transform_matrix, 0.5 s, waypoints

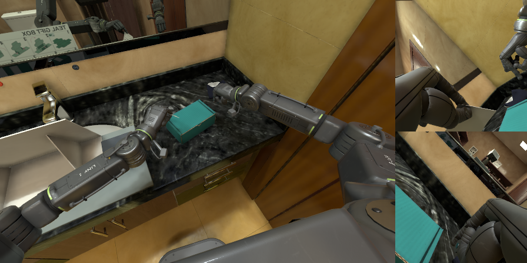R 637 -235 134, 40 16 -90, 79 43 43, 0, tips 18 37 68, 15 38 104, 5 36 63, -8 34 56, -18 32 50. L 562 -34 177, 62 -46 -64, -51 38 -77, 0, tips 13 -35 104, 14 -44 105, 5 -37 56, -8 -35 50, -18 -34 45. Base. Head -15 52. Camera 127 -20 623, 59 -16 -79, -26 -97 0
right matrix: -0.461 0.790 0.404 0.637 0.886 0.435 0.161 -0.235 -0.049 0.432 -0.900 0.134; gripper: 0.000; thumb: 0.018 0.037 0.068; index: 0.015 0.038 0.104; middle: 0.005 0.036 0.063; ring: -0.008 0.034 0.056; little: -0.018 0.032 0.050
left matrix: -0.598 -0.510 0.619 0.562 -0.802 0.381 -0.461 -0.034 -0.001 -0.771 -0.637 0.177; gripper: 0.000; thumb: 0.013 -0.035 0.104; index: 0.014 -0.044 0.105; middle: 0.005 -0.037 0.056; ring: -0.008 -0.035 0.050; little: -0.018 -0.034 0.045
base: 0.000 0.000 0.000
head: -0.263 0.907

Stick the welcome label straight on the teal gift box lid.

right matrix: -0.461 0.789 0.405 0.637 0.886 0.435 0.161 -0.235 -0.049 0.433 -0.900 0.134; index: 0.015 0.040 0.104; middle: 0.005 0.037 0.063; little: -0.019 0.032 0.051
left matrix: -0.535 -0.509 0.675 0.622 -0.845 0.326 -0.424 -0.153 -0.005 -0.797 -0.605 0.159; gripper: 0.001; thumb: 0.015 -0.040 0.102; index: 0.015 -0.039 0.104
